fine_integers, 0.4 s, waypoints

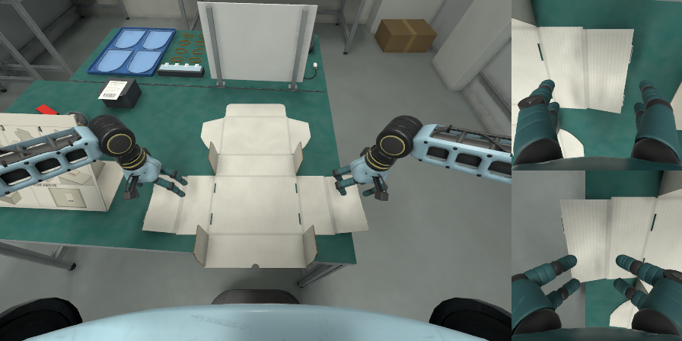R 422 -273 102, 0 7 -100, 0 100 7, 47, tips 19 -32 117, 19 31 117, -19 31 117, -19 -31 117. L 423 274 102, -1 -7 -100, 0 100 -7, 112, tips 19 66 131, 19 -66 131, -19 -66 131, -19 66 131. Base. Head 0 57. Camera 123 0 658, 54 0 -84, 0 -100 0
42195,-27343,10197,-24,-31391,-1124,4683,1857,-3182,11750,1857,3121,11691,-1857,3121,11692,-1857,-3130,11683,42317,27395,10199,-33,-31312,1145,11170,1855,6649,13125,1857,-6594,13125,-1857,-6594,13125,-1857,6631,13100,0,0,0,1,9932

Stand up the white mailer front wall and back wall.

42195,-27343,10196,-25,-31389,-1124,11170,1857,-6382,13150,1857,6569,13068,-1857,6569,13068,-1857,-6578,13060,42317,27394,10197,-37,-31315,1163,11170,1856,6643,13129,1857,-6585,13133,-1857,-6585,13133,-1857,6633,13105,3,-14,-1,-7,9930
